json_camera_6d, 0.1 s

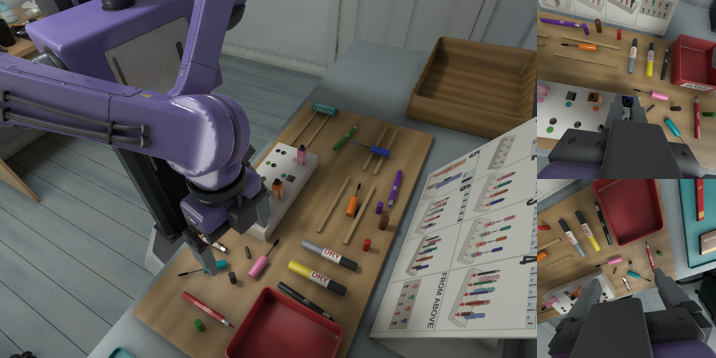R -50 92 491, 8 66 74, -67 59 -46, 94. L -18 34 647, 61 73 32, -51 66 -55, 17. Base. Camera 610, -7 -66 -74
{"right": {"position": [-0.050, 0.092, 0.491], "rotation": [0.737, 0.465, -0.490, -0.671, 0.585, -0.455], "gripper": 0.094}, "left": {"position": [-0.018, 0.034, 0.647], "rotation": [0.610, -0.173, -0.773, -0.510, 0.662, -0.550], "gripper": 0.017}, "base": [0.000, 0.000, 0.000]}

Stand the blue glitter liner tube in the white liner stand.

{"right": {"position": [-0.049, 0.092, 0.491], "rotation": [0.737, 0.465, -0.490, -0.671, 0.585, -0.456], "gripper": 0.094}, "left": {"position": [-0.017, 0.036, 0.648], "rotation": [0.611, -0.174, -0.772, -0.509, 0.661, -0.551], "gripper": 0.000}, "base": [0.000, 0.000, 0.000]}
